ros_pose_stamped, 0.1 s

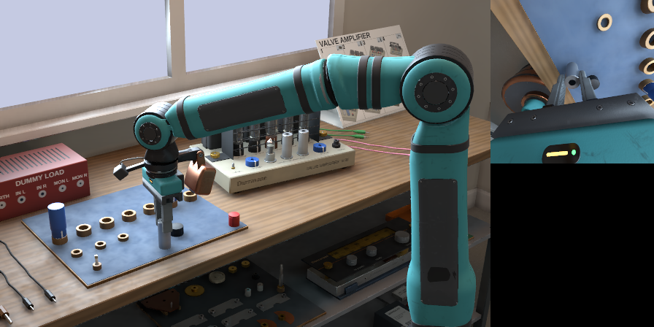R 604 230 67, 0 0 -100, 93 -36 0, 26. Camera -352 1100 762, 59 -70 -40, -76 -64 1
pose: {position: {x: 0.6036, y: 0.2304, z: 0.0667}, orientation: {x: 0.824, y: 0.567, z: -0.002, w: 0.001}}
gripper: {position: 0.0262}

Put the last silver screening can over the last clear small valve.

pose: {position: {x: 0.6046, y: 0.2259, z: 0.0912}, orientation: {x: 0.824, y: 0.567, z: -0.002, w: 0.001}}
gripper: {position: 0.0000}
